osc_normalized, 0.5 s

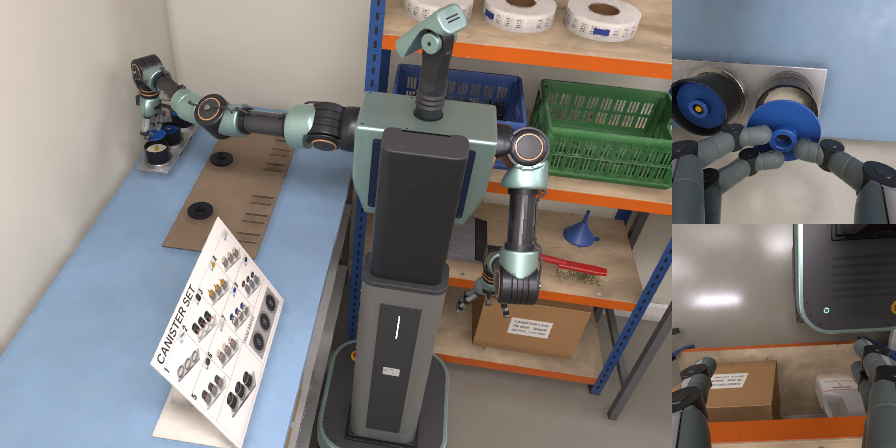R 149 -260 579, 1 0 -100, 0 100 0, 126, tips 0 -75 146, 12 74 147, -12 74 147. L 328 838 967, 4 12 -99, -100 0 -4, 12, tips 0 17 129, 12 -18 130, -12 -7 130. Base. Camera -1223 26 2070, 75 10 -66, 17 -99 3

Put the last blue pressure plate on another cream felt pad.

[-0.002, -0.002, 0.000, 0.000, 0.000, 0.000, -1.00, 0.000, 0.000, 0.000, 0.000, 0.000, 0.000, 0.000, 0.000, 0.000, -0.001, 0.000, -0.087, 0.000, 0.000, 0.000, 0.87, 0.000, 0.000, 0.000, 0.000, 0.000, 0.000, 0.000, 0.000, 0.000, 0.000, 0.000, 0.000]
